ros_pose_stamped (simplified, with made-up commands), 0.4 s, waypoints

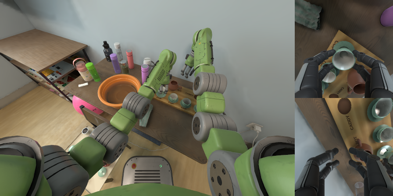R 691 -298 899, 0 1 -100, -63 77 0, 25, tips 18 -21 147, 18 21 147, -18 20 147, -18 -21 147. L 597 -110 834, 0 0 -100, 100 7 0, 40, tips 18 28 146, 18 -28 146, -18 -27 146, -18 26 146. Base. Head 0 53. Camera 109 -2 1384, 60 0 -80, 0 -100 0
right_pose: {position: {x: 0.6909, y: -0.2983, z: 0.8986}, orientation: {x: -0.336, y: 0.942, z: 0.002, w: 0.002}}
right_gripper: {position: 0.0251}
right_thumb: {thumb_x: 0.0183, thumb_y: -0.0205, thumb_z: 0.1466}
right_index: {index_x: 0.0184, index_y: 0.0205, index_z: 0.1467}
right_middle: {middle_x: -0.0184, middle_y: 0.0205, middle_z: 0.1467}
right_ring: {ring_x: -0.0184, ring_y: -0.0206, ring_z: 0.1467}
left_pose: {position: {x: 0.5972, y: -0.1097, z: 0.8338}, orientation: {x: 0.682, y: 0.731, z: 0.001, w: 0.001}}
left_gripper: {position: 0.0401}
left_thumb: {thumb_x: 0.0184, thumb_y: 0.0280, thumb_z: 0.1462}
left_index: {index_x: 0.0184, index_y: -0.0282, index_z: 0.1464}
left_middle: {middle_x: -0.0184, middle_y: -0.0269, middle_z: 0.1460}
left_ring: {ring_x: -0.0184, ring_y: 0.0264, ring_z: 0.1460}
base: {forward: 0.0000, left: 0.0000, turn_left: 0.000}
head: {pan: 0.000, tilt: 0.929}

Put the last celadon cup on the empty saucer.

right_pose: {position: {x: 0.6911, y: -0.2992, z: 0.8990}, orientation: {x: -0.336, y: 0.942, z: 0.001, w: 0.002}}
right_thumb: {thumb_x: 0.0183, thumb_y: -0.0200, thumb_z: 0.1461}
right_index: {index_x: 0.0184, index_y: 0.0200, index_z: 0.1470}
right_middle: {middle_x: -0.0184, middle_y: 0.0208, middle_z: 0.1468}
right_ring: {ring_x: -0.0184, ring_y: -0.0209, ring_z: 0.1468}
left_pose: {position: {x: 0.5981, y: -0.1088, z: 0.8194}, orientation: {x: 0.682, y: 0.731, z: 0.001, w: 0.002}}
left_gripper: {position: 0.0251}
left_thumb: {thumb_x: 0.0185, thumb_y: 0.0197, thumb_z: 0.1436}
left_index: {index_x: 0.0194, index_y: -0.0161, index_z: 0.1434}
left_middle: {middle_x: -0.0174, middle_y: -0.0149, middle_z: 0.1430}
left_ring: {ring_x: -0.0174, ring_y: 0.0144, ring_z: 0.1430}
base: {forward: 0.0001, left: 0.0001, turn_left: 0.000}
